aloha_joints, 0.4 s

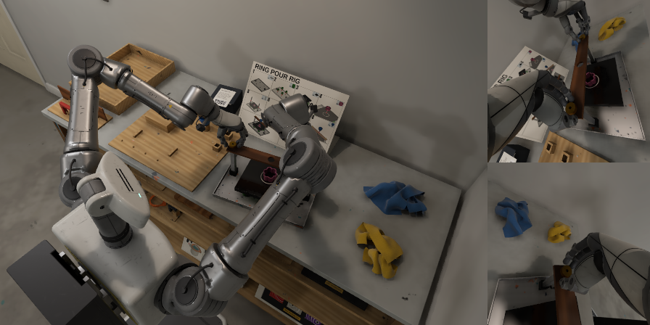R joints 120 38 -116 86 117 -99 161, 666 -192 1043, 0 0 -100, -28 -96 0, 30, tips 15 28 134, 26 74 135, 6 73 135, -11 43 69. L joints 115 68 -107 128 78 -37 50, 583 97 1042, 0 0 -100, -73 68 0, 29, tips 15 -29 134, 26 -75 135, 6 -73 135, -10 -43 66. Torso joints 647. Base. Camera -76 -501 2002, 49 41 -77, 63 -77 0
[2.003, 1.180, -1.870, 2.241, 1.359, -0.638, 0.879, 0.28, 0.015, -0.029, 0.134, 0.026, -0.075, 0.135, 0.006, -0.073, 0.135, -0.010, -0.043, 0.066, 2.091, 0.659, -2.028, 1.509, 2.039, -1.728, 2.813, 0.29, 0.015, 0.028, 0.134, 0.026, 0.074, 0.135, 0.006, 0.073, 0.135, -0.011, 0.043, 0.069, 0.647, 0.000, 0.000, 0.000]

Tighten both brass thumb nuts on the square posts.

[2.003, 1.178, -1.869, 2.240, 1.359, -0.639, 0.881, 0.29, 0.015, -0.027, 0.134, 0.026, -0.074, 0.135, 0.006, -0.074, 0.136, -0.010, -0.043, 0.071, 2.090, 0.663, -2.030, 1.514, 2.038, -1.726, 2.814, 0.29, 0.015, 0.027, 0.134, 0.025, 0.074, 0.135, 0.007, 0.074, 0.135, -0.011, 0.043, 0.071, 0.647, 0.000, 0.000, -0.001]
